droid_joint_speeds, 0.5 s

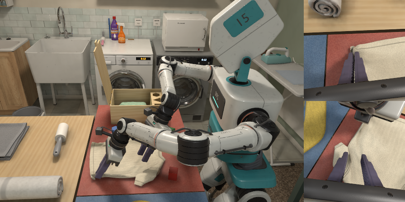R joints 101 -2 -95 92 -104 71 -105, 458 156 85, 39 26 -88, 42 -90 -8, 36. L joints 104 32 -115 86 -104 61 71, 637 204 23, 46 9 -88, 19 -98 0, 4. Torso joints 315. Base. Camera 445 893 773, -2 -87 -50, -100 0 3

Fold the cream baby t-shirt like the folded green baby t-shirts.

[-0.05, -0.22, -0.03, -0.06, -0.07, -0.03, 0.11, 0.72, 0.00, 0.00, 0.00, 0.00, 0.00, 0.00, 0.00, 1.00, -0.001, 0.000, 0.000, 0.000]
